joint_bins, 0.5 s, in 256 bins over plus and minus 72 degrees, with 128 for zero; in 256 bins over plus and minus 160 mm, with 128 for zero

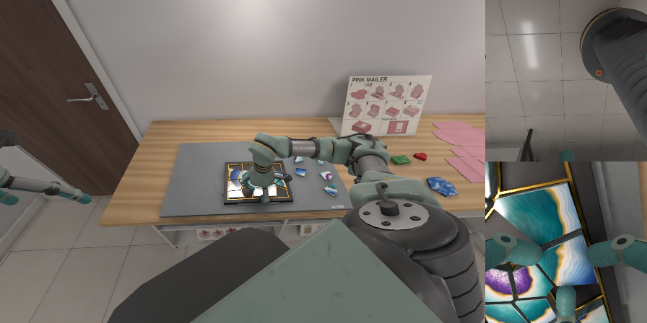R joints 46 58 -62 126 -152 116 99, 365 -283 33, -1 -1 -100, -24 97 0, 41, tips 0 -31 133, 25 13 133, -23 13 133. L joints 106 49 -81 120 -116 129 -62, 395 221 316, 0 0 -100, 0 -100 0, 142, tips 0 82 147, 71 -41 147, -71 -41 147. Torso joints 429. Base. Head -31 48. Camera 93 -41 612, 57 -34 -75, -51 -86 0

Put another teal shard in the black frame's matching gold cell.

128 128 128 128 128 128 128 48 128 123 130 134 132 132 123 131 131 128 128 128 128 128 128 128 255 128 128 128 128 128 128 128 128 128 128 128 128 128 128 128
